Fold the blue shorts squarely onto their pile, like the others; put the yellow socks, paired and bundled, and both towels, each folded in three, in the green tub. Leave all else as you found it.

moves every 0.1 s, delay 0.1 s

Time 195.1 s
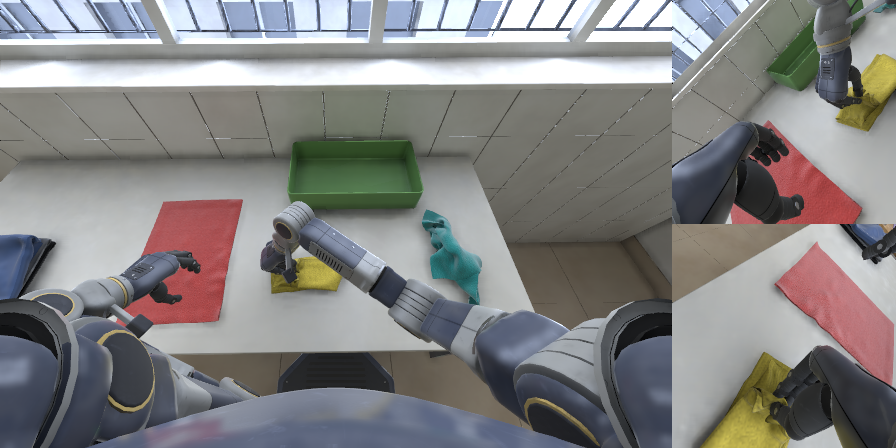C558 R468668312528596502404528492000t516532623i520546624m504544624r488547622l473549609e542624276 L417638294503600508470509405052t515487624i521420625m504420625r488419622l472417609e458632234 E500558

R497500500
hold
hold
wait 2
Rt502522492i499488494m501498498r499503500l498503500
R501499499t500506498i501507501m500514502r499513502l497510502
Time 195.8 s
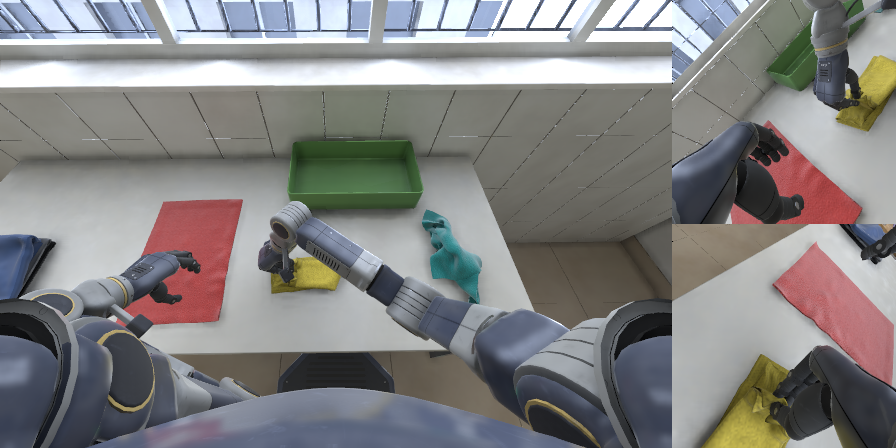C558 R466668313528596502404528492000t516532623i520546624m504544624r488547622l473549609e541623276 L417638294503600508470509405052t515487624i521420625m504420625r488419622l472417609e458632234 E500558

R501498499t499486502i501528503m499530502r498532502l498530501
R501497499t499477502i500533501m500537502r499531501l501531500
Rt499477502i500526499m501524499r501518498
R501498499t499488500i500513498r502508498l502509498
R501498499t500497500m500502499r501504498l501504499
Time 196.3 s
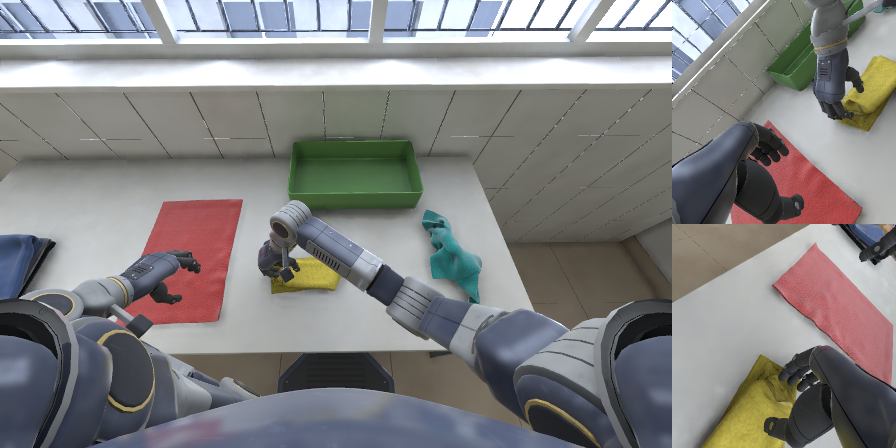C558 R467667313528596502404528492054t515512625i521580626m504582626r487580623l472583610e541623277 L417638294503600508470509405052t515487624i521420625m504420625r488419622l472417609e458632234 E500558

R501498500
R501497500
hold
R500498499
R500498499
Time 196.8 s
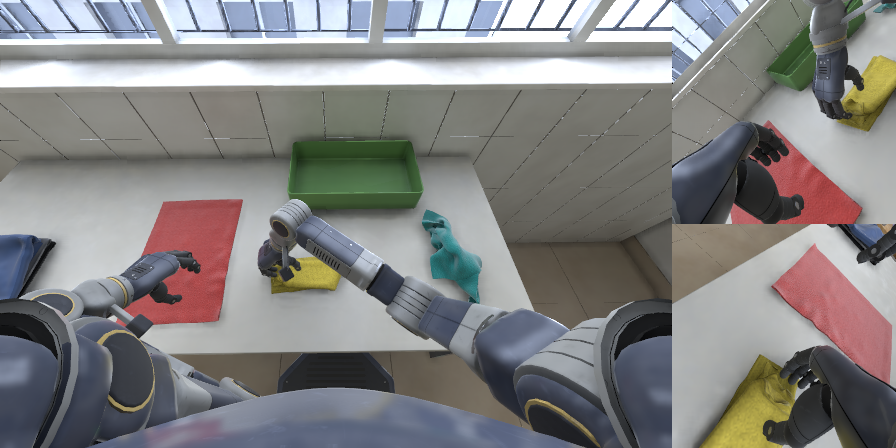C558 R467666313528596502404528492057t515511625i521583625m504583625r487583621l472586609e541623277 L417638294503600508470509405052t515487624i521420625m504420625r488419622l472417609e458632234 E500558

R495496499
R491493498500501501500
R495483499500503506500e503500502
R502474499500505510500
R508475499500505511500
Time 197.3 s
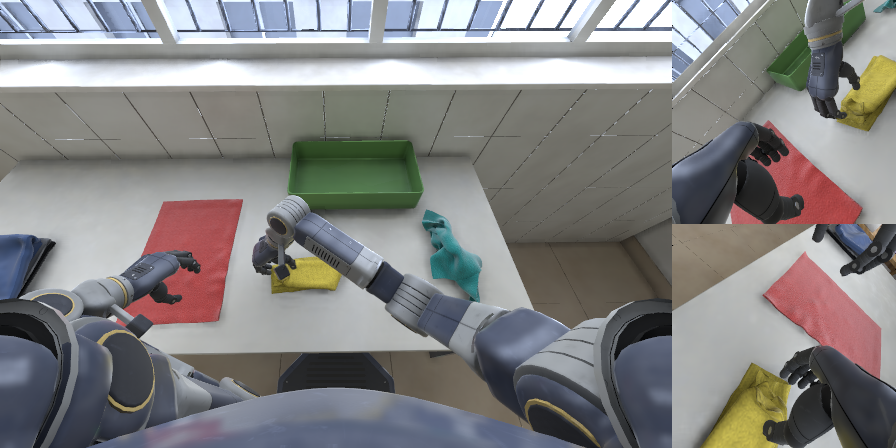C558 R464661313522598501403522495057t515511625i521583625m504583625r487583621l472586609e541622278 L417638294503600508470509405052t515487624i521420625m504420625r488419622l472417609e458632234 E500558

R511483499500505510500
R517490500500505508500
R523494501500505507500
R530496502500505507500
R535498502500504507500
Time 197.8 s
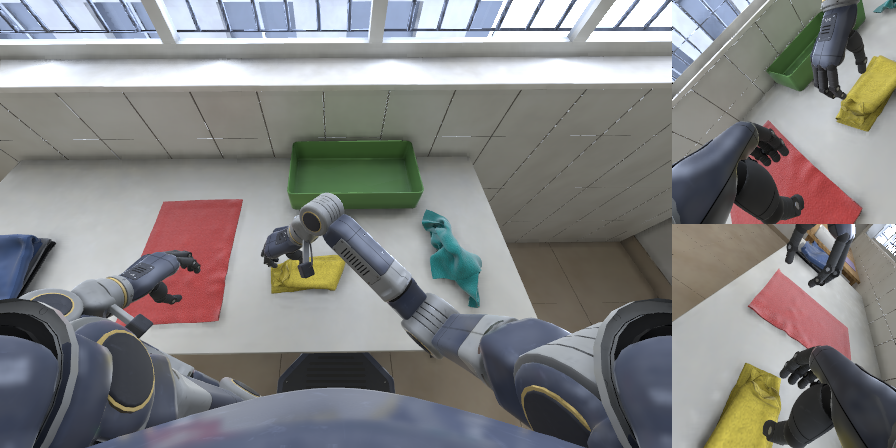C558 R472654313505600500400505505057t515511625i521583625m504583625r487583621l472586609e549628269 L417638294503600508470509405052t515487624i521420625m504420625r488419622l472417609e458632234 E500558

R537499501500504507500
R537499501500505507500
R535500501501505507500
R532502500501504507500
R530505500501504508500
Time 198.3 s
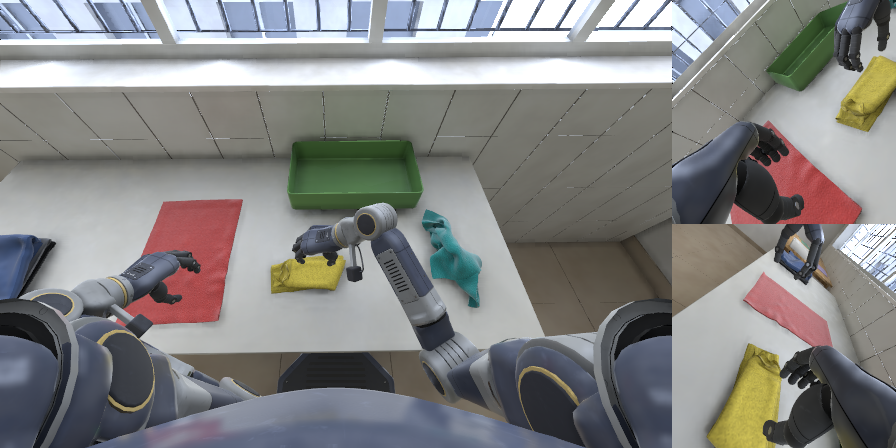C558 R491653314491600502401490514057t515511625i521583625m504583625r487583621l472586609e556632252 L417638294503600508470509405052t515487624i521420625m504420625r488419622l472417609e458632234 E500558

R528508500501504509500
R522508499501503507500
R515506499501502505500
R508503499
R503501499500501500500
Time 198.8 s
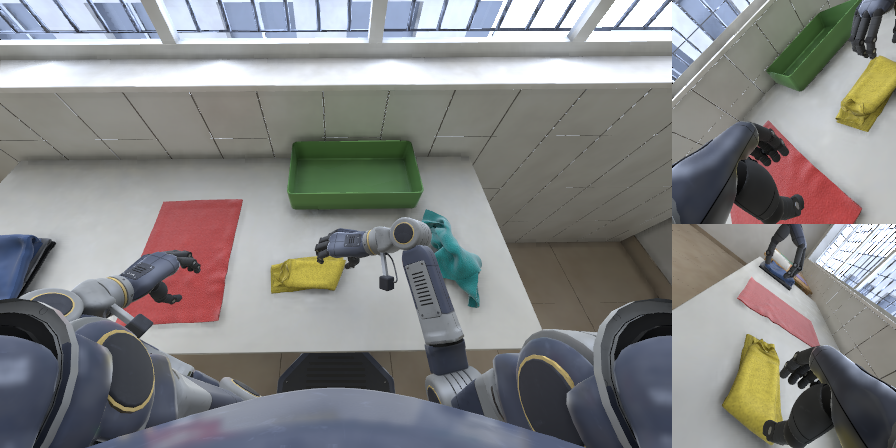C558 R502657315478597505404477519057t515511625i521583625m504583625r487583621l472586609e556633240 L417638294503600508470509405052t515487624i521420625m504420625r488419622l472417609e458632234 E500558

hold
R500499499
R500500499t500505500i500495500m500496500r500496500l500497500
R501503499500499501500t500506500i500497501m500499500r500495500l500494500
R501506499t501516498i500492500m500496499
R501510499500499501500t500503500i500498500m500499500
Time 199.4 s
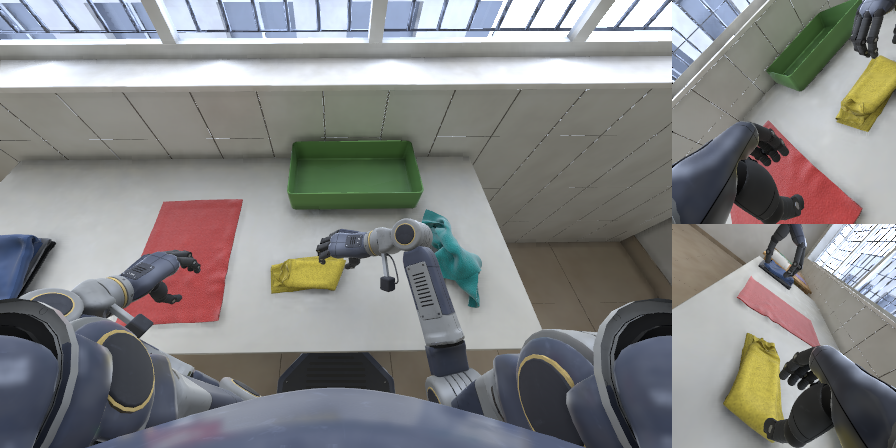C558 R502657315478597505405477519051t515515625i521580625m504581625r487580621l473582610e556633239 L417638294503600508470509405052t515487624i521420625m504420625r488419622l472417609e458632234 E500558

R502513498500498502500t500511498i500492499m500494499
R502514498500498502500t499494500i500501500m500499500
R501514499501499502500i500502500
R500514499501499501500
R500514499
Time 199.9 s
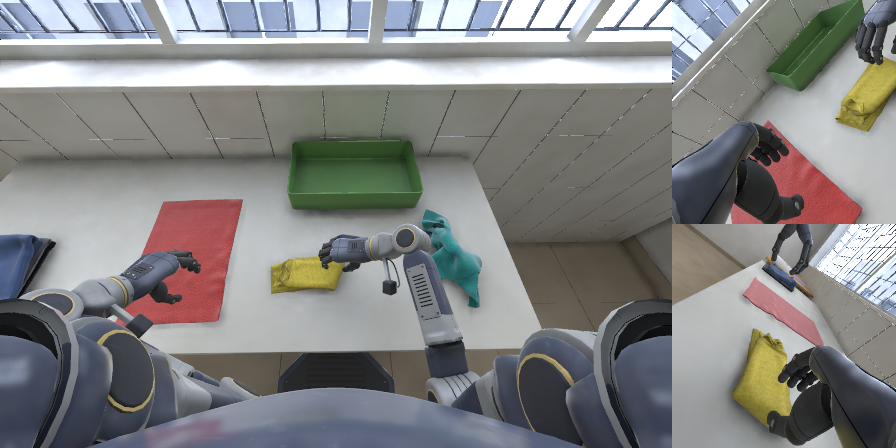C558 R503664314474597504405474516042t515519624i521576625m504577625r487579621l473580609e555633237 L417638294503600508470509405052t515487624i521420625m504420625r488419622l472417609e458632234 E500558

R499514499
R499514499
R499511499
R499507499
hold
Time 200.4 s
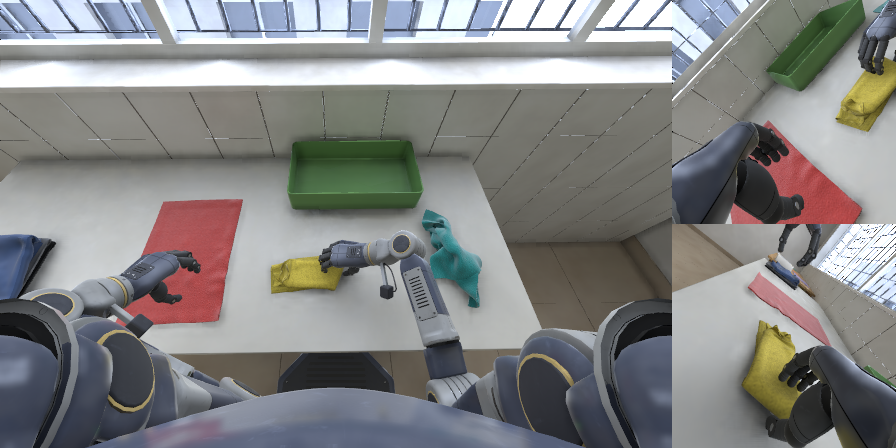C558 R502672314474597504405474516046t515517624i521577625m504578625r487579621l473580609e555633237 L417638294503600508470509405052t515487624i521420625m504420625r488419622l472417609e458632234 E500558

Rt500499501
hold
Rt500498501
R499504498500500501500t500503500i500496500m500496500r500496500l500497500
R500504498500500503500t500504500i500495500r500495500l500496500
R500504499500500504500m500496500l500496500
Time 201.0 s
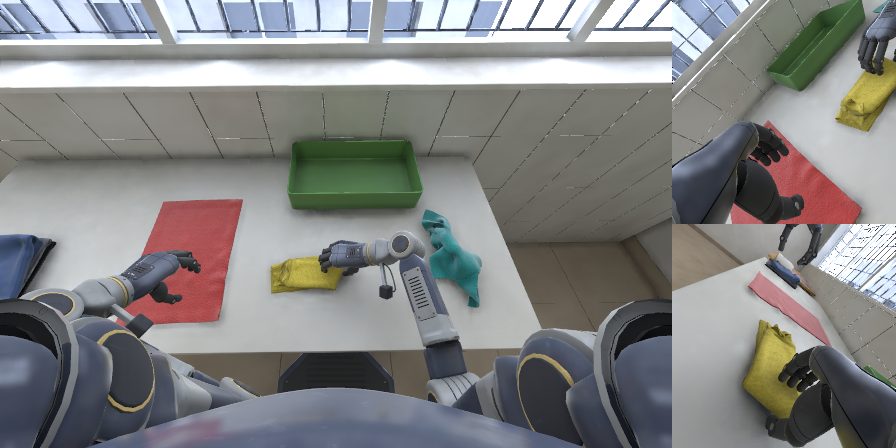C558 R502672315474597505405474516043t515517624i521575625m504576625r487576621l472578609e555633237 L417638294503600508470509405052t515487624i521420625m504420625r488419622l472417609e458632235 E500558

R500504499500500505500t500504500i500496500m500496500r500495500l500496500
R500504499501500505500i500496500m500496500r500496500l500496500
R500504498501500506500t500502500i500496500m500496500r500496500l500496500
R500504498501500506500t500502501i500496500m500496500r500496500l500496500
R500504499501500507500i500496500m500496500r500496500l500495500
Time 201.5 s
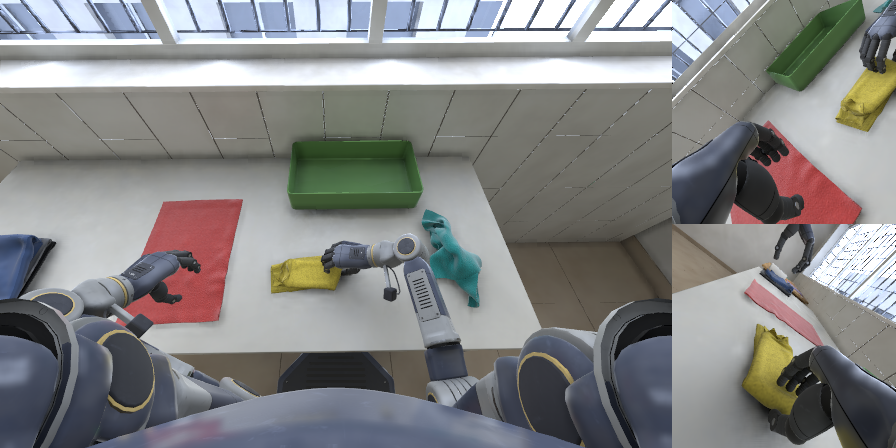C558 R502672315466594506407466515030t515524623i521569625m504570625r487570621l472572609e555633236 L417638294503600508470509405052t515487624i521420625m504420625r488419622l472417609e458632235 E500558

R500504499501500508500t500501501i500496500m500496500r500496500l500495500
R501504498501500508500t500501501i500496500m500496500r500496500l500495500
R501505498501500508500t500501501i500496500m500496500r500496500l500494500
Rt500501501i500495500m500496500r500496500l500494500
R499504499t500501501i500495500m500496500r500496500l500494500
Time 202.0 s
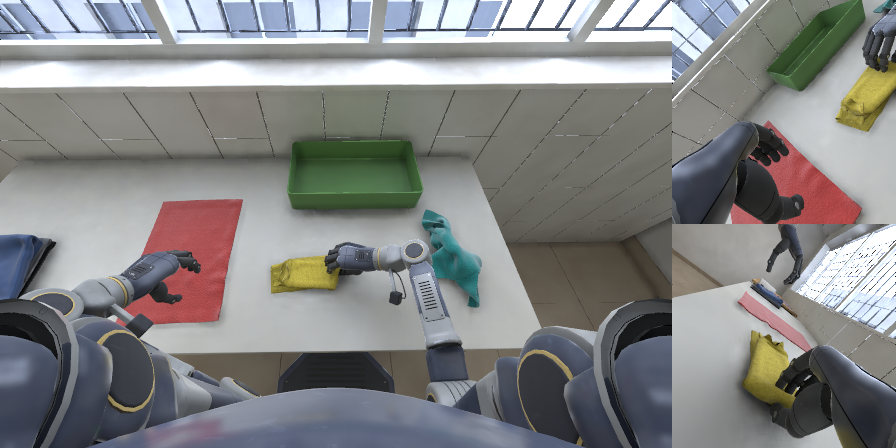C558 R502672315454589508413454515016t515533623i521563625m504564625r487563621l472563610e554633235 L417638294502600508470509405052t515487624i521420625m504420625r488419622l472417609e457632235 E500558

R499504499t500500501i500495500m500496500r500496500l500494500
R499504498t500500501i500494500m500495500r500496500l500494500
Rt500501501i500494500m500495500r500496500l500494500
Ri500493499m500495500r500496500l500494500
Rt500498501i500491499m500494500r500495500l500494500
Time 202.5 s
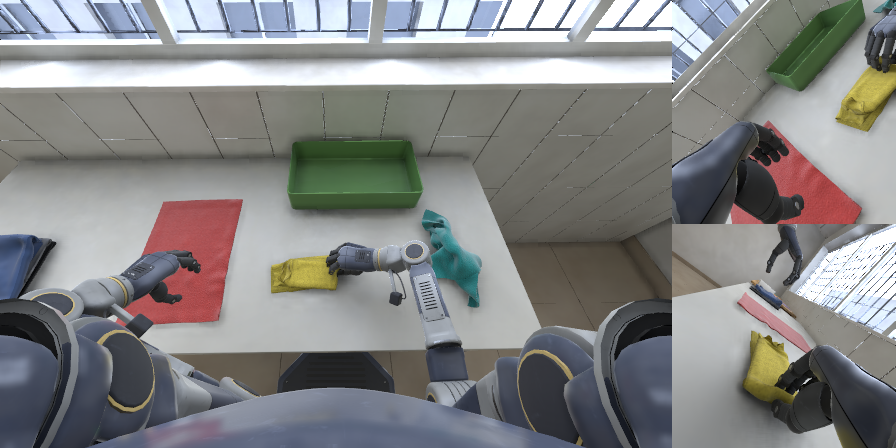C558 R502673315454588508413453515007t515536624i521558627m504559626r487557621l472554610e554633235 L417638294502600508470509405052t515487624i521420625m504420625r488419622l472417609e457632235 E500558

Rt500497500i499496498m500493499r500495500
Ri499496498m500492499r500495500
Rm500492498r500495500
Rt500504499i500492498m501496498r500495500
Rt502517495i499486495m501494496
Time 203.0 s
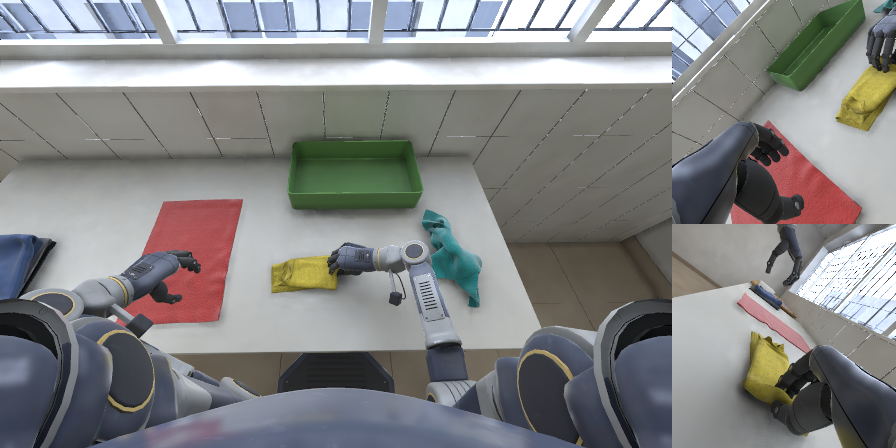C558 R502672315454588508413453514006t515535624i521557626m503554627r487550622l472549610e555633235 L417638294503600508470509405052t515487624i521420625m504420625r488419622l472417609e458632235 E500558

Rt503528489i498480492m501491494
Rt504530486i498479491m501490494
Rt504530486i500478491m501489495
R500501499499499499500m501489495
R500496499499499497500
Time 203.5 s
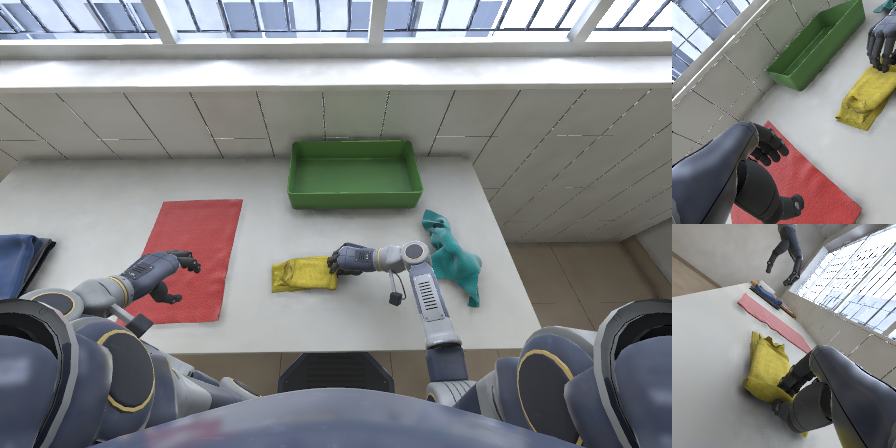C558 R502673315454588508413453514003t515537623i519556627m504554626r487548622l472549610e554633235 L417638294503600508470509405052t515487624i521420625m504420625r488419622l472417609e458632235 E500558

R499490499499499494500t504531485i500477490m501488494
R498484500499498492500
R496481500499498491500
R495481500499497490500
R493482500499496488500
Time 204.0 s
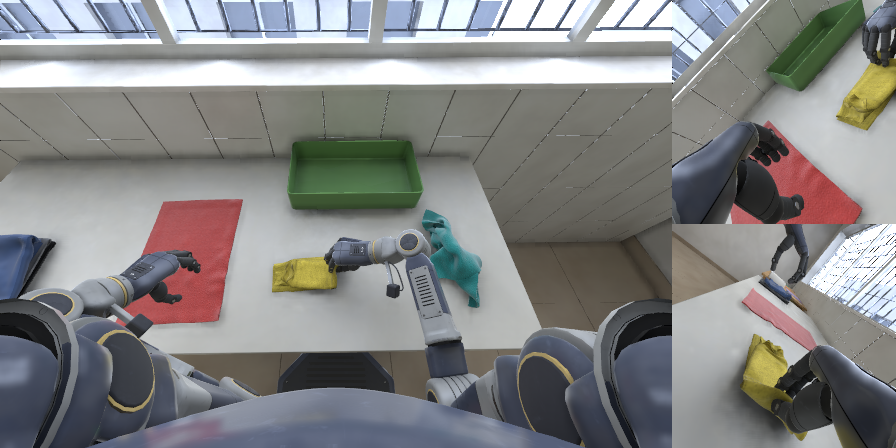C558 R501666314466594505407465512002t516537624i522554627m503553626r487548622l472549610e555633237 L417638294503600508470509405052t515487624i521420625m504420625r488419622l472417609e458632234 E500558

R489482500499496488500
R486483499499497488500
R485486499499497488500t503532485
R484489499499497487500
R483491499500496487500
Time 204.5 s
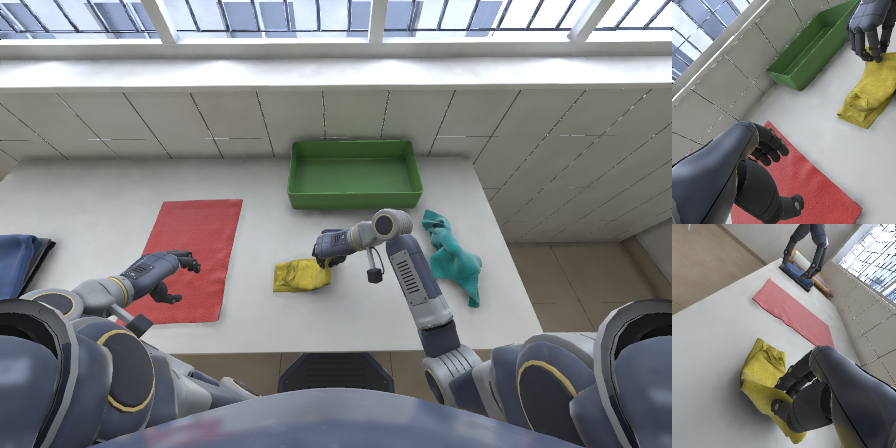C558 R495658314488599501401488506002t516536624i522554627m503553626r487547622l472549610e556633248 L417638294503600508470509405052t515487624i521420625m504420625r488419622l472417609e458632234 E500558

R481493498500496488500m502489495
R480495498500496488500
R482496499500497489500
R486497499500498492500
R492499499500499495500
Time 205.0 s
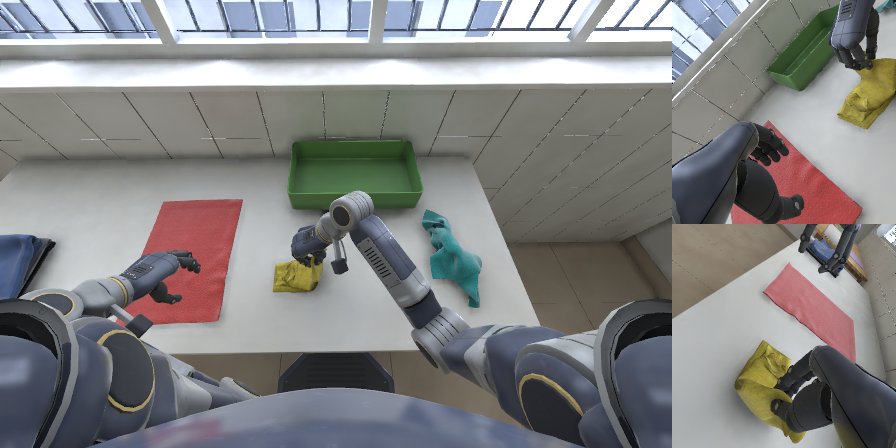C558 R486655314511599500401511500002t516536624i522554626m505553626r487547622l472549610e553630263 L417638294503600508470509405052t515487624i521420625m504420625r488419622l472417609e458632234 E500558

hold
R500499498
hold
hold
hold
R497500499500499498500
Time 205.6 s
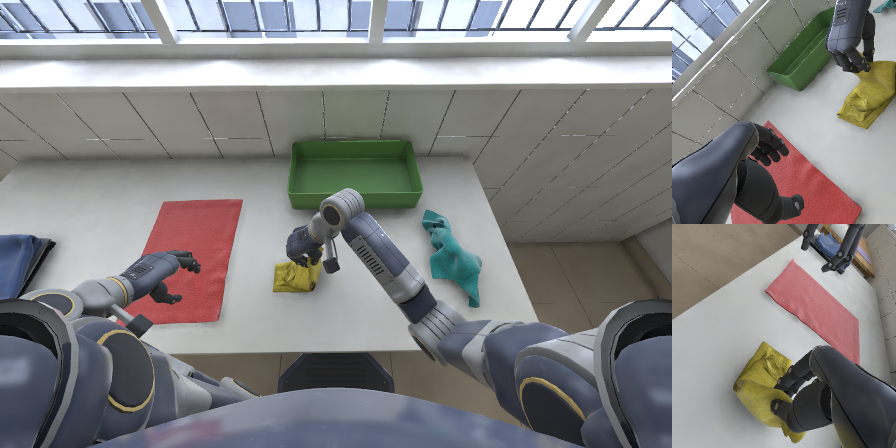C558 R484655314514599500401514499002t516536624i522554626m505553626r487547622l472549610e552629266 L417638294503600508470509405052t515487624i521420625m504420625r488419622l472417609e458632234 E500558

R492501499500499495500
R487502499500498493500
R484502498501498491500
R483503497501498490500
R483504498501498490500
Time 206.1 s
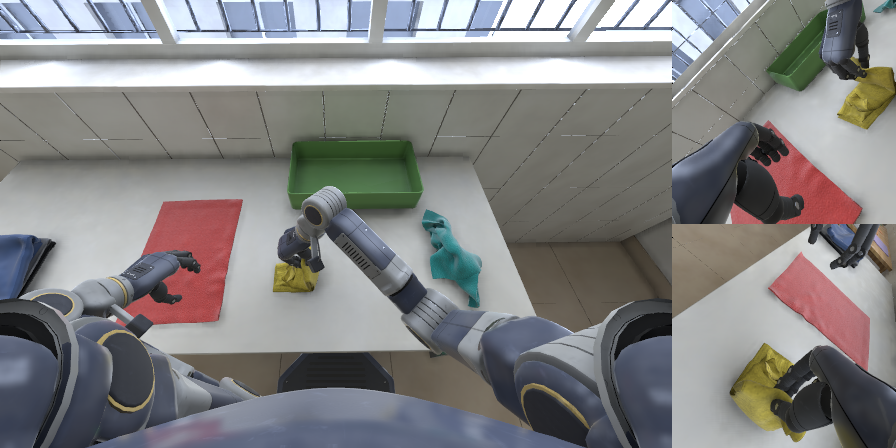C558 R480656314524597501403524497002t516536624i522554626m505553626r487547622l472549610e548626272 L417638294503600508470509405052t515487624i521420625m504420625r488419622l472417609e458632234 E500558

R484505498500498490500
R485505498500498490500
R485506498501499491500
R485508497502499491500
R486509497501499491500
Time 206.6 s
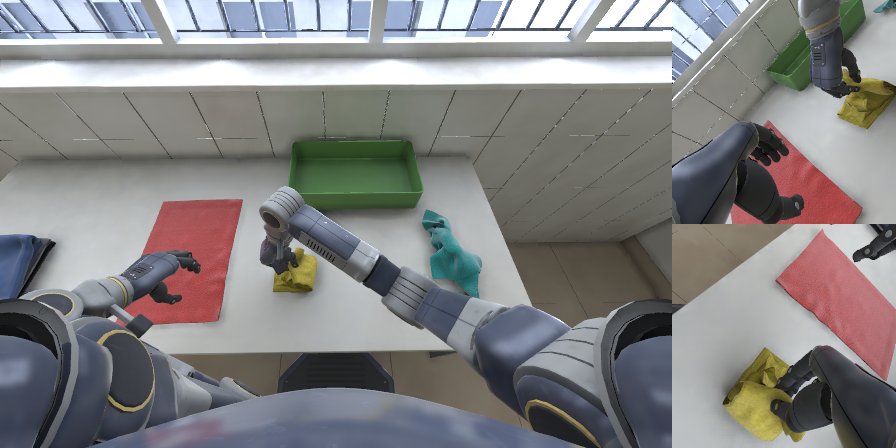C558 R471659313542591502410542494002t516536624i522554626m505553626r487547622l472549610e538620281 L417638294503600508470509405052t515487624i521420625m504420625r488419622l472417609e458632234 E500558

R487510498501499491500
R490508499501499493500
R494506499501500496500
R498503499500500498500
hold
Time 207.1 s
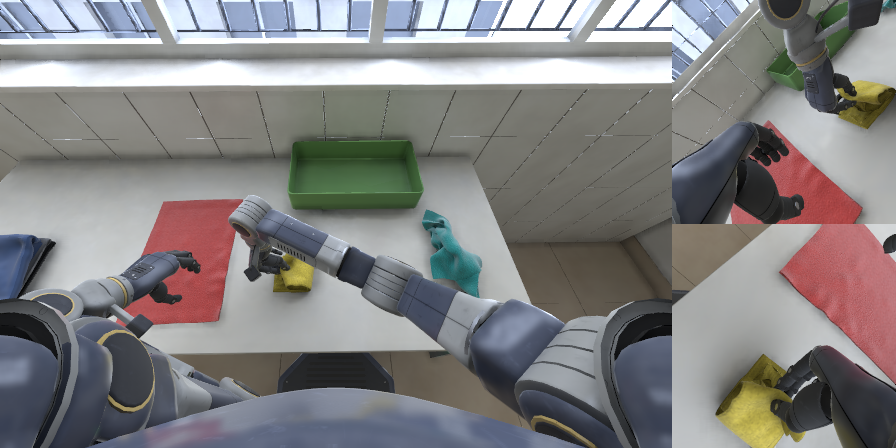C558 R465663313555583504417555494002t516536624i522554626m505553626r487547622l472549610e528614284 L417638294503600508470509405052t515487624i521420625m504420625r488419622l472417609e458632234 E500558

hold
R501499499
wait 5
R500499499t503532486i497479491
R500498499t501518494i499493497m499502499r499512503l498509502
R501497499t498484503i500525503m498530503r498537505l494531502
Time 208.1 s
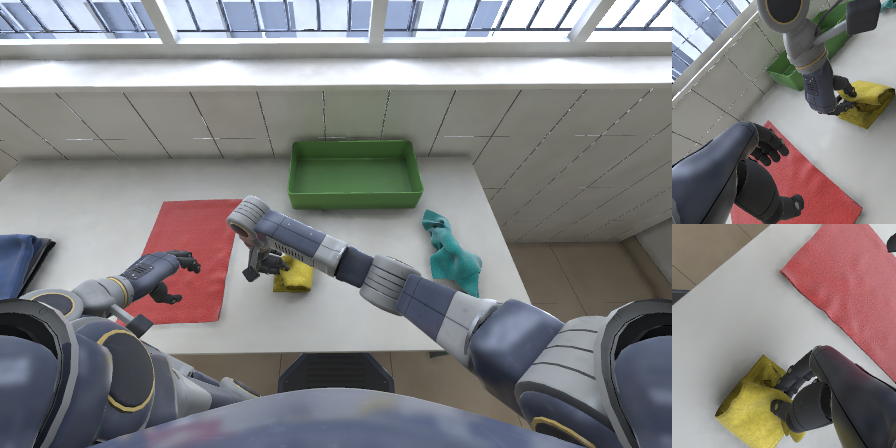C558 R465663313556583504417556493002t517536624i522553626m505553626r487547622l472549610e527613285 L417638294503600508470509405052t515487624i521420625m504420625r488419622l472417609e458632234 E500558

R501497499t499461501i500545500m499549500r499552501l499545497
R501498499t499449498i499549496r501543497l503539493
R500498499t500466496i499529495r502523495l504523492
R496497499500500501500m500510498r502510497l503512494
R492497498l501507496
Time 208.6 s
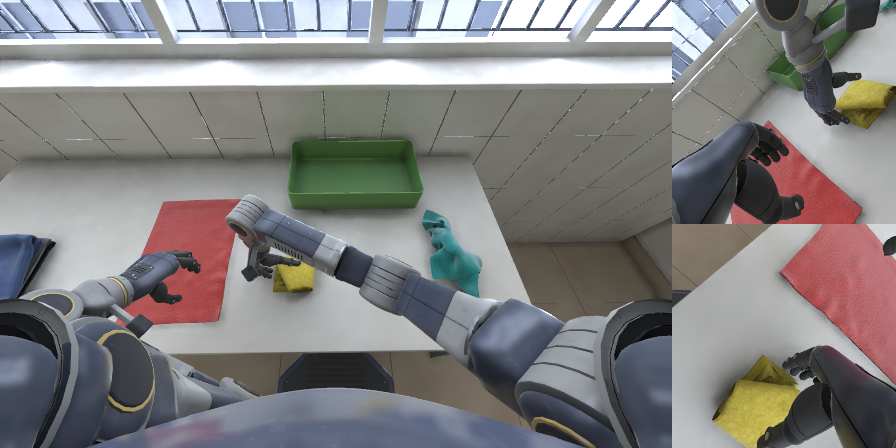C558 R465662313556583504417556493096t515491624i522604625m504601626r487603623l471598606e527613285 L417638294503600508470509405052t515487624i521420625m504420625r488419622l472417609e458632234 E500558

R489495498500500502500
R489493498500500504500
R493489498500500508500
R499486499499501512500
R503484499499501514500
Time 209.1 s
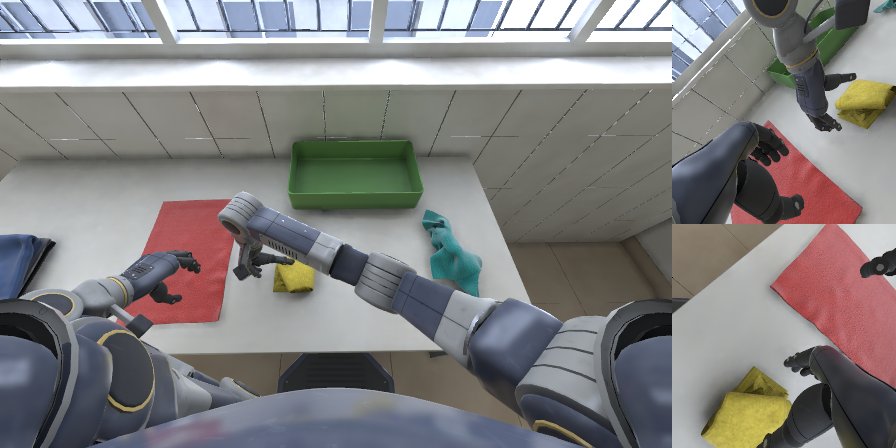C558 R459659312550587504414550493096t515488623i521605625m504606626r488607622l472603603e526612285 L417638294503600508470509405052t515487624i521420625m504420625r488419622l472417609e458632234 E500558

R504483500499501514500
R506485500499501514500
R509487500499501514500
R515489500499501513500
R519490501499501513500
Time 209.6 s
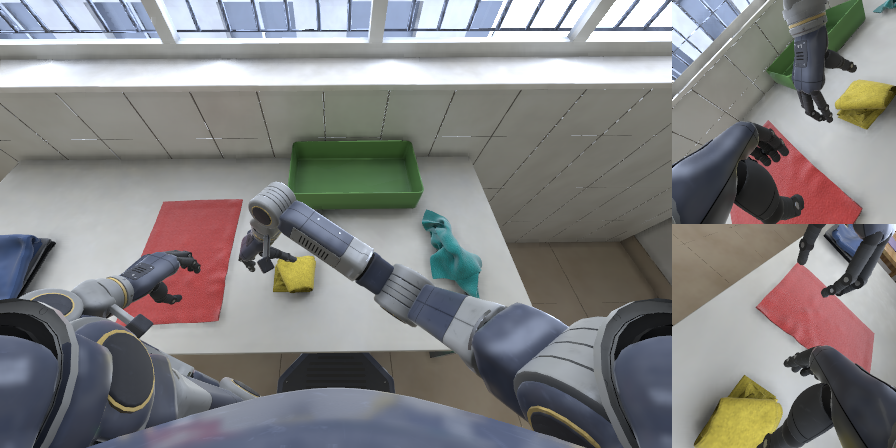C558 R461652312525597502403525494096t515488623i521605625m504606626r488607622l472603603e536620281 L417638294503600508470509405052t515487624i521420625m504420625r488419622l472417609e458632234 E500558

R517492500499501510500
R513494500500501507500
R507497500
hold
hold
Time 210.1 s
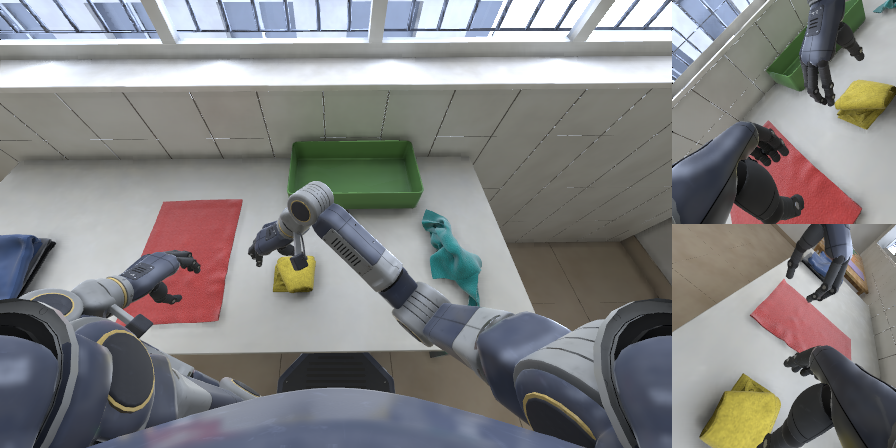C558 R467648313508600501400508495096t515488623i521605625m504606626r488607622l472603603e544625274 L417638294503600508470509405052t515487624i521420625m504420625r488419622l472417609e458632234 E500558

R505501499500500501500t500509502i500496501m500496500r500496500l500496502
R510502499500500502500t500517502i500488501m500488500r500488500l500490505
R515504499499500504500t500515501l500489505
R518506498499500505500t500510500i500492499m500489500r500489500l500488503
R518508499500500505500t500509499i500492499m500488500r500489500l500489501
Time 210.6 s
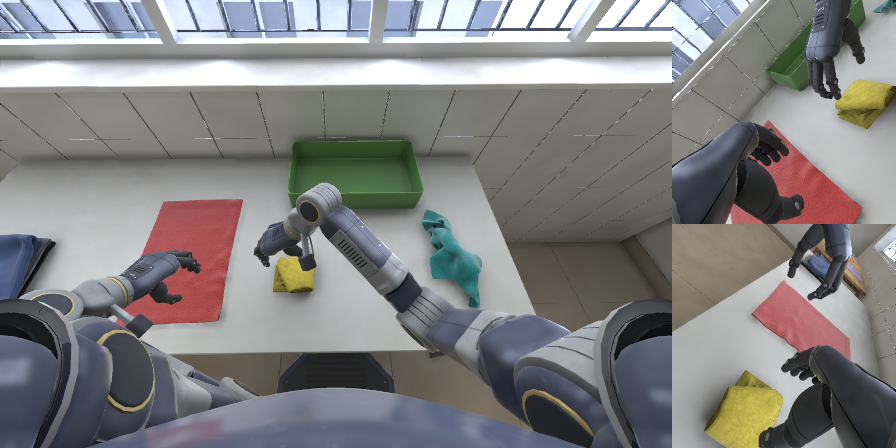C558 R471649313505600500400505495077t515502625i521593626m504596626r488597622l473593608e547627271 L417638294503600508470509405052t515487624i521420625m504420625r488419622l472417609e458632234 E500558

R516508499500500505500t500504500i500490500m500488500r500489500l500495500
R514509499500500505500t500505500i500496500m500494500r500490500l500498500
R512510499500500505500t500504500i500495500m500495500r500496500
R510511499500500505500t500503500i500499500m500499500r500497500l500499500
R508512499500500505500t500513498i500492499m500496499
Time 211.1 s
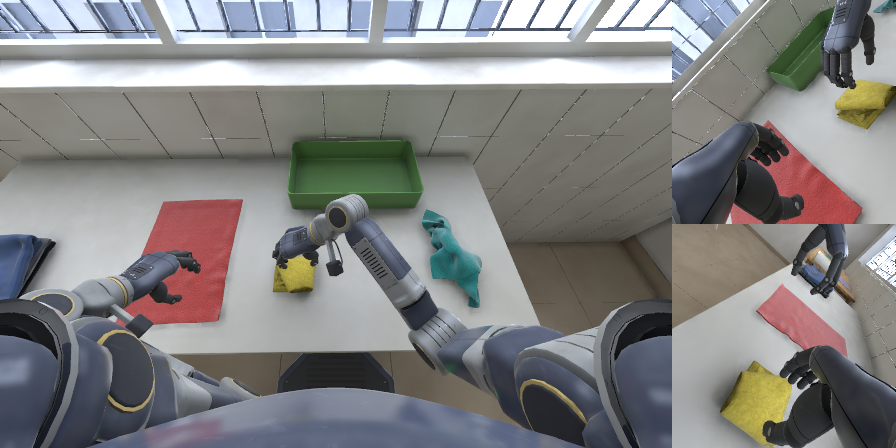C558 R478654313495600500400495495057t515511625i521584626m504583626r488582622l473583609e552630262 L417638294503600508470509405052t515487624i521420625m504420625r488419622l472417609e458632234 E500558

R506514499499500505500t500503500i500498500m500498500
R505515499499500506500t500512498i500493499m500495499
R505516499500500506500t500494500i500502500m500501500
R505517499500500505500
R503516499500500504500t500492501
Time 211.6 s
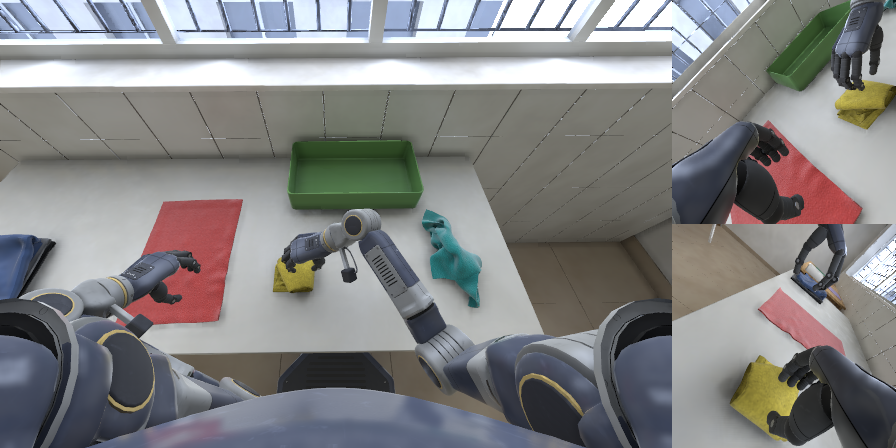C558 R481662312485599499401485495041t515521623i521577625m504578625r488581622l473583609e554632255 L417638294503600508470509405052t515487624i521420625m504420625r488419622l472417609e458632234 E500558

R501516499500500503500
R501516499
R501516499
R500512499
R500508499m500499500
